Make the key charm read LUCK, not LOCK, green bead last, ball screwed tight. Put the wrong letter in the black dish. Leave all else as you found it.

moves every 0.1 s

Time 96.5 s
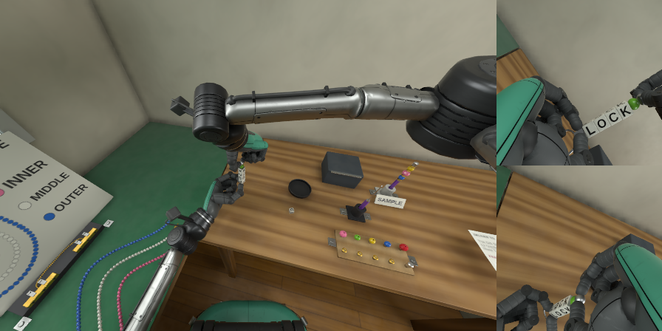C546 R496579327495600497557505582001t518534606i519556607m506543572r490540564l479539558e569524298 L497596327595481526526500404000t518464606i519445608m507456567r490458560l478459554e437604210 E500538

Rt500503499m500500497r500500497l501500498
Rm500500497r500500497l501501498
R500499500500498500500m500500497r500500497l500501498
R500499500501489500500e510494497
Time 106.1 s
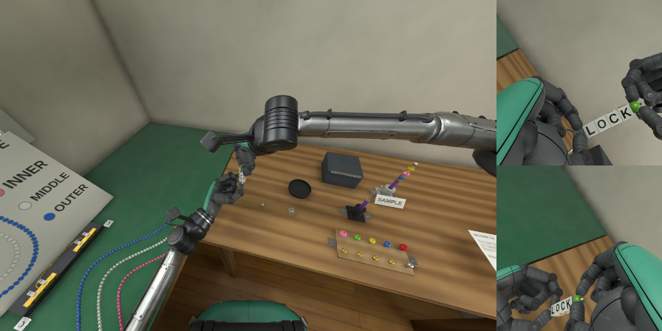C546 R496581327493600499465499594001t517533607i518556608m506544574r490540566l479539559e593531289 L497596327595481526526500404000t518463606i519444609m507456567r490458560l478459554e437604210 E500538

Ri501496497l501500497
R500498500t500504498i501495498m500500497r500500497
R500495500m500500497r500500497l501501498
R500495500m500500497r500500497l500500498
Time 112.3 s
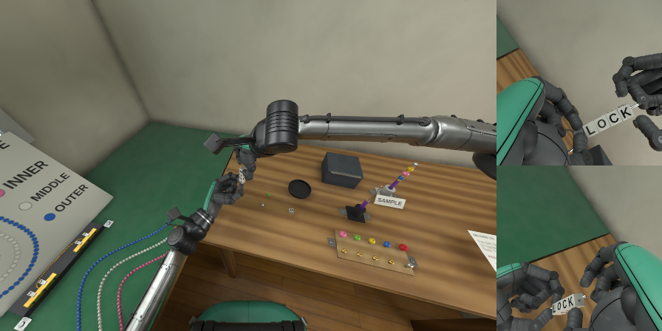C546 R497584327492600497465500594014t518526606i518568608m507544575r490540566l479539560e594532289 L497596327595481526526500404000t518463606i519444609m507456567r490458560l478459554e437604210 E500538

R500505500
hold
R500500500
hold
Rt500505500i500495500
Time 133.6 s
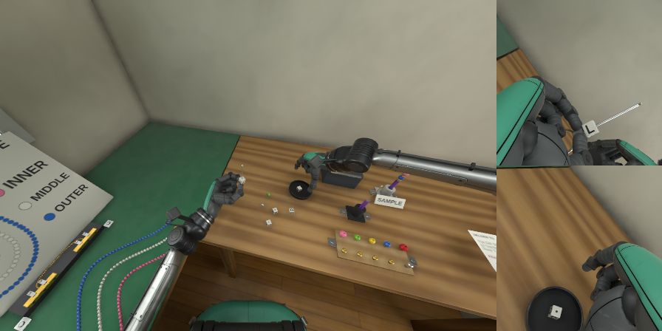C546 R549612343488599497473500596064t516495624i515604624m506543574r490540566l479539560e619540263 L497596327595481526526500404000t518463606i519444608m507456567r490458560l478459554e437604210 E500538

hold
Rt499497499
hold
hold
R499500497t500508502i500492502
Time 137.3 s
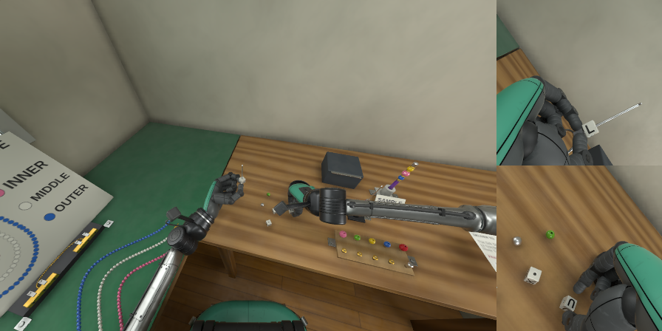C546 R537625320500600500489500599012t515527625i515566626m507543574r490540566l478539560e616548265 L497596327595481526526500404000t518463606i519444608m507456567r490458560l478459554e437604210 E500538

R500508500
R500504500
hold
hold
Rt500506500i500494500
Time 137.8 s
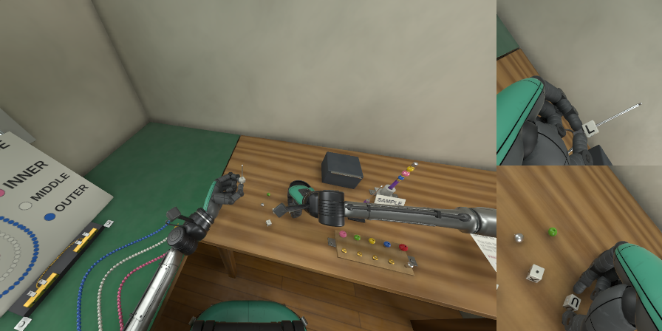C546 R537626320500600500489500599012t515528625i515566626m507543574r490540566l478539560e615549266 L497596327595481526526500404000t518463606i519444608m507456567r490458560l478459554e437604210 E500538

hold
Rt500506500i501493500
Rt500505500i501492500
Rt500505500i501492500
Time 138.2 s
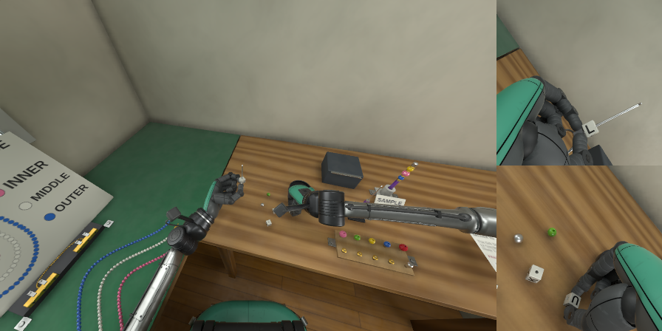C546 R537626321500600500489500599003t515534625i515560627m507543574r490540566l478539560e615549266 L497596327595481526526500404000t518463606i519444608m507456567r490458560l478459554e437604210 E500538

Rt500503499i501494498
Rt501507497i502491496m500500498r500500498l501500498
Rt501509497m500500497r500500497
R500499499t501511497i501490497m500500497l501501497
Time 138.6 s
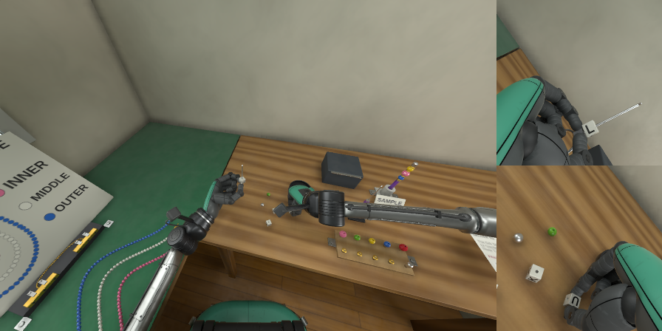C546 R537626320500600500489500599002t515534624i516558626m507544572r490540564l479539558e615549266 L497596327595481526526500404000t518463606i519444608m507456567r490458560l478459554e437604210 E500538

R500495499t501510498m500500497r500500497
R500489500m500500497r500500497l501500498
R499483501m500500497r500500497l500500498
R498475503499499506500e507486494
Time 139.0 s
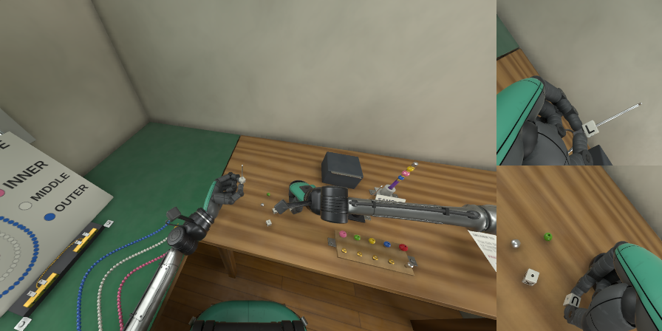C546 R537621320499600500489500599002t515534625i516558626m507544568r490540560l479540555e616548265 L497596327595481526526500404000t518463606i519444608m507456567r490458560l478459554e437604210 E500538

R496465506496498516500m500500497r500501498l500500498
R493461511494498527500
R488463516492498535500
R486469518493498537500m500501498r499501498l500501499
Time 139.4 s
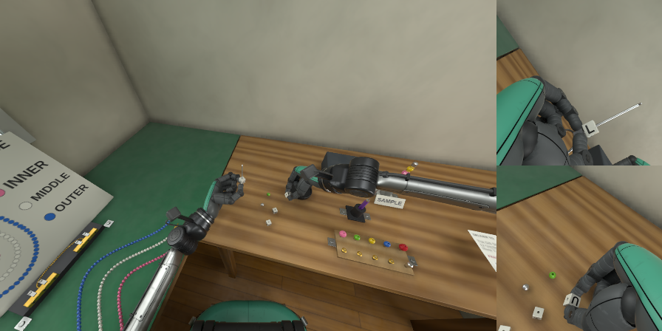C546 R531606325460591490485504599002t515534625i516558626m507544566r490541559l479540553e621541258 L497596327595481526526500404000t518463606i519444608m507456567r490458560l478459554e437604210 E500538

R487475517494498534500
R489480515494498530500
R490482514495499528500
R490484513495499527500e497519500
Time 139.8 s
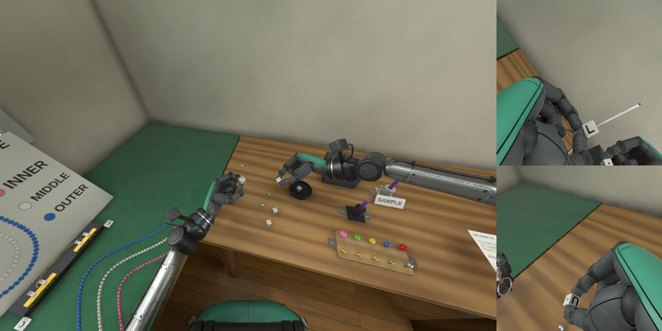C546 R525596331427566483481505598002t515534625i516558626m507545564r490541558l478541553e622541256 L497596327595481526526500404000t518463606i519444608m507456567r490458560l478459554e437604210 E500538

R490485513495499527500e494533498
R487483514494498530500e489543499
R482479517493498535500e481553502
R477475518493498538500e471562503
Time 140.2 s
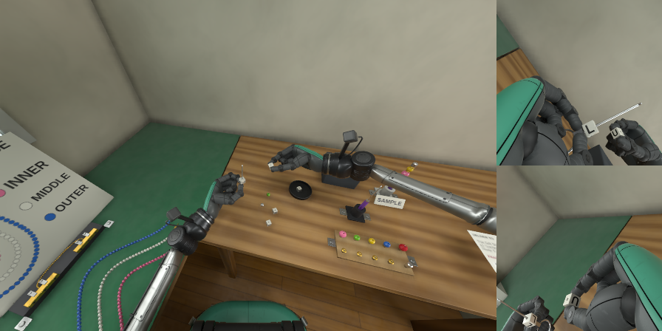C546 R518587337406525476476504597002t515534625i516558626m507545564r490541558l478541553e617558257 L497596327595481526526500404000t518463606i519444608m507456567r490458560l478459554e437604210 E500538

R474473516493499536500e463563502
R475477508494499527500e465551499
R478486496496499515500e476533495
R484493491499500506500
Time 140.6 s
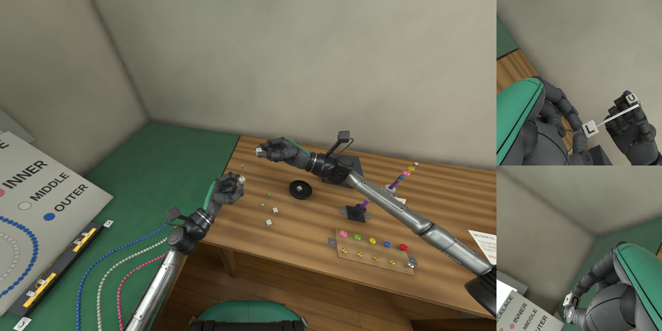C546 R509578339404493474473503596002t515534625i516558626m507545564r490541558l478541553e605578256 L497596327595481526526500404000t518463606i519444608m507456567r490458560l478459554e437604210 E500538

R492497493
R498499498500500501500
hold
R499500500
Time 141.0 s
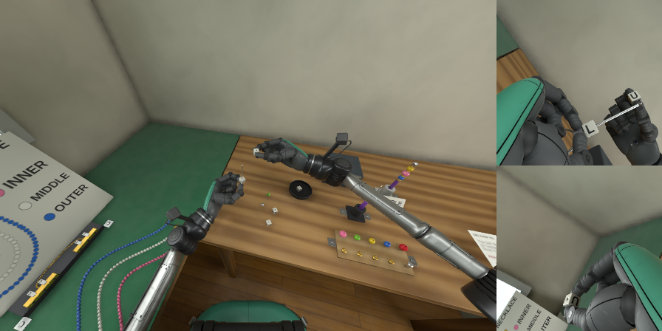C546 R507577338404492474474502596002t515534625i516558626m507545564r490541558l478541553e604580255 L497596327595481526526500404000t518463606i519444608m507456567r490458560l478459554e437604210 E500538

R496498496500500499500
R492493489500500498500e503499496
R488491484499500497500e505497495
R485492480499500496500
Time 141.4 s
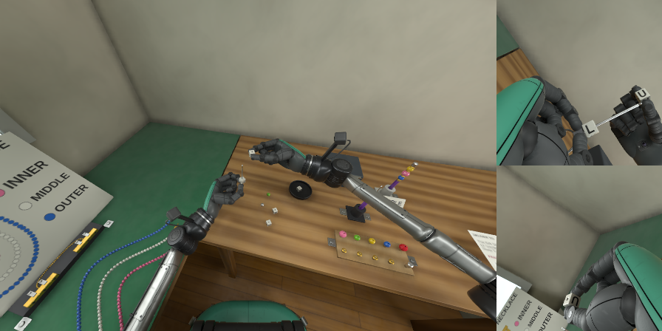C546 R504575333404495474474504596002t515534625i516558626m507545564r490541558l478541553e605579254 L497596327595481526526500404000t518463606i519444608m507456567r490458560l478459554e437604210 E500538

R484495480499499496500
R485499482500499497500
R490501488500500498500
R495501494
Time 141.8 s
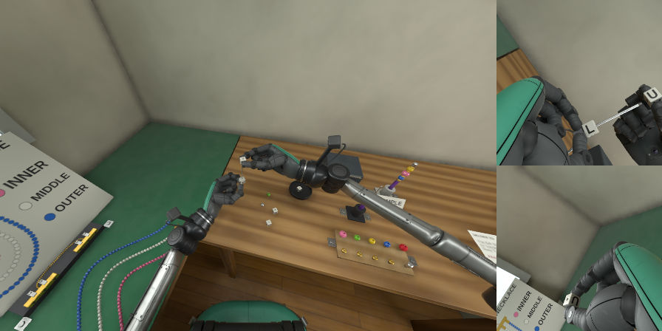C546 R499575327404498474474505596002t515534625i516558626m507545564r490541558l478541553e608576254 L497596327595481526526500404000t518463606i519444608m507456567r490458560l478459554e437604210 E500538

R499500499
hold
Rt502510497r500501500l500501499
hold
